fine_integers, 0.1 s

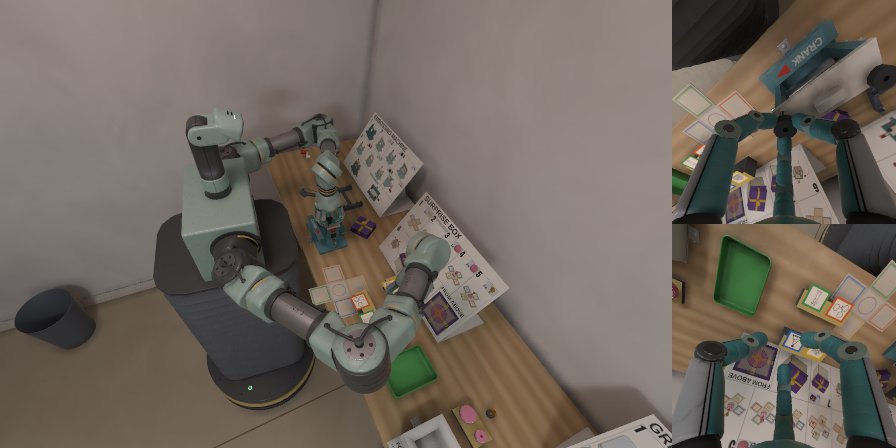R 463 -339 221, 0 0 -100, 0 100 0, 44, tips 0 -30 146, 26 15 147, -26 15 147. L 356 60 170, 7 4 -100, 6 100 4, 19, tips 0 19 145, 15 -8 145, -15 -8 145. Base. Camera 122 -667 1008, 22 63 -75, 96 -29 4
46287,-33935,22051,10,31416,-30,4385,0,-3004,14638,2574,1507,14663,-2582,1508,14667,35602,6017,17006,940,30695,587,1947,0,1863,14517,1501,-833,14503,-1532,-828,14517,0,0,0

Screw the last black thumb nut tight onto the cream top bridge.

46280,-33940,22049,6,31413,-41,4398,0,-2950,14646,2606,1525,14673,-2614,1526,14676,35584,6131,17010,940,30695,585,1850,0,-1220,12437,-1201,1464,12203,1369,1570,12018,2,-5,6
